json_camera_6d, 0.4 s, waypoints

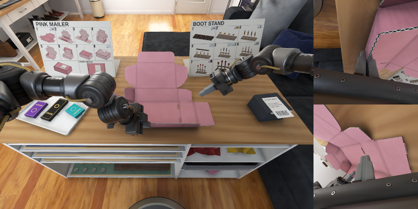R 217 -53 695, -70 46 54, 69 62 38, 0. L -40 85 617, 43 33 84, -1 -93 36, 3. Base. Head 0 50. Camera 579, 0 -64 -77
{"right": {"position": [0.217, -0.053, 0.695], "rotation": [0.162, -0.638, 0.753, 0.691, 0.618, 0.375], "gripper": 0.000}, "left": {"position": [-0.040, 0.085, 0.617], "rotation": [-0.905, 0.160, 0.394, -0.006, -0.931, 0.364], "gripper": 0.003}, "base": [0.000, 0.000, 0.000], "head": [-0.001, 0.874]}

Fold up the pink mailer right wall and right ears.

{"right": {"position": [0.223, -0.081, 0.743], "rotation": [-0.011, -0.764, 0.646, 0.765, 0.409, 0.497], "gripper": 0.000}, "left": {"position": [-0.040, 0.089, 0.624], "rotation": [-0.906, 0.163, 0.391, -0.004, -0.926, 0.378], "gripper": 0.000}, "base": [0.000, 0.000, 0.000], "head": [-0.001, 0.874]}
